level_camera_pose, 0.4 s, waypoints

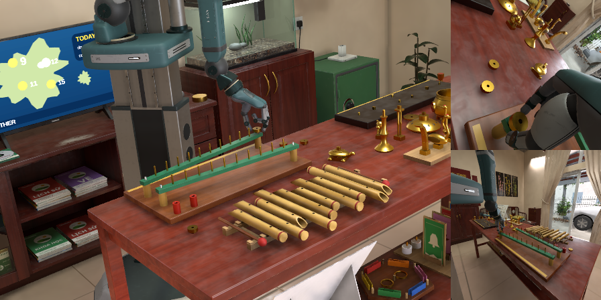R 37 679 1951, 0 100 0, 95 0 -32, 19, tips 16 22 124, 15 69 126, 7 44 73. Base. Camera 1551, -4 36 93, 100 10 0
R509670738500600500595500468019t500500500i500500500m500500500 B500500500

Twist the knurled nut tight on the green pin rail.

R509670738500600500595500468005t482511500i517490500
